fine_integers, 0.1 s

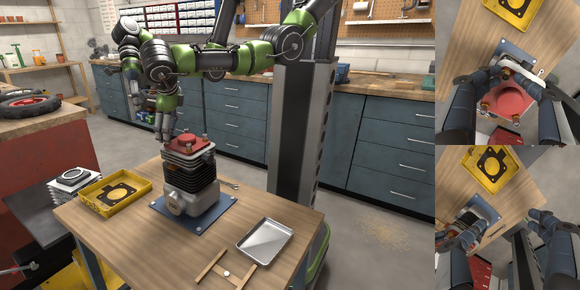R 535 -335 309, 0 0 -100, -59 -81 0, 70, tips 0 -45 145, 12 43 147, -12 43 146. L 583 -143 253, 7 -13 -99, -90 -44 0, 20, tips 0 19 145, 12 -18 146, -12 -18 147. Base. Camera 1027 395 549, -70 -56 -44, -61 79 -4
53466,-33476,30933,-29842,9786,-27,7024,0,-4468,14533,1151,4278,14684,-1152,4256,14645,58320,-14338,25282,25890,-16235,1962,1986,0,1870,14515,1151,-1803,14643,-1152,-1849,14653,0,0,0

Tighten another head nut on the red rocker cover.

53463,-33485,30930,-29840,9786,-22,7045,0,-4477,14532,1151,4313,14686,-1152,4291,14647,58393,-14496,25272,28285,-12348,1686,1995,0,1881,14512,1151,-1818,14636,-1151,-1820,14656,-19,6,1
